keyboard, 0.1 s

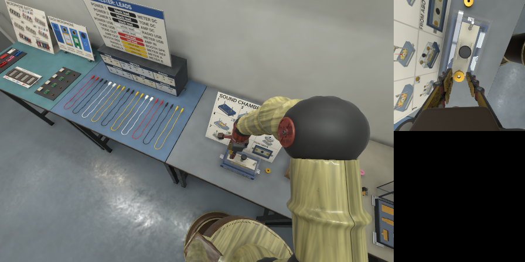R 187 868 340, 0 100 1, -14 1 -99, 37. Base. Camera 986, 0 88 47, 100 0 0

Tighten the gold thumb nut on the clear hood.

> d1 q12
